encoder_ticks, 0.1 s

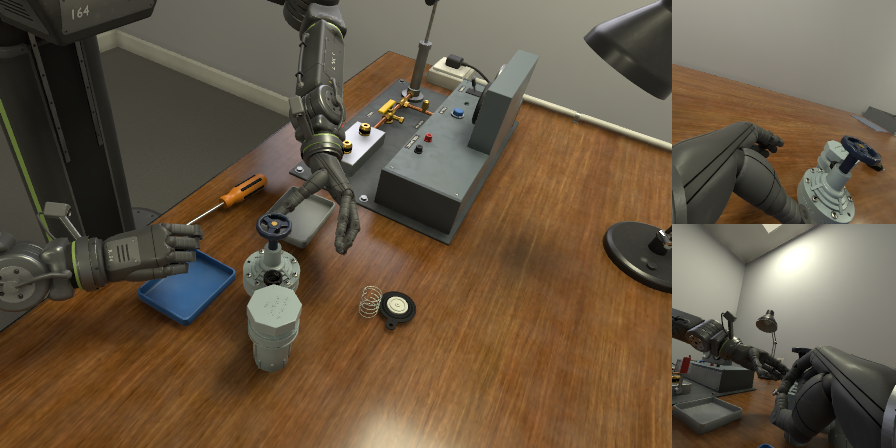R joints 51 72 -88 95 36 39 64, 500 -237 92, 25 83 -50, 73 17 66, 0, tips 15 32 90, 17 43 91, 5 37 55, -8 35 48, -18 35 44. L joints 72 15 -94 73 28 -13 123, 615 -137 107, -2 -88 -47, -100 2 0, 81, tips 13 10 103, 18 -89 104, 3 -90 105, -11 -90 102, -24 -88 86. Torso joints 638. Camera 840 -581 566, -29 69 -67, 87 49 12
2632,2868,1049,3133,2460,2489,2782,0,15,32,90,17,43,91,5,37,55,-8,35,48,-18,35,44,2864,2215,976,2883,2362,1899,3447,81,13,10,103,18,-89,104,3,-90,105,-11,-90,102,-24,-88,86,638

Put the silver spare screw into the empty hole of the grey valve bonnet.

2572,2864,1077,3172,2686,2491,2647,0,15,35,89,17,39,89,5,37,55,-8,35,49,-18,35,44,2864,2215,976,2882,2362,1899,3447,81,13,10,103,18,-89,104,3,-90,105,-11,-90,102,-24,-88,86,638
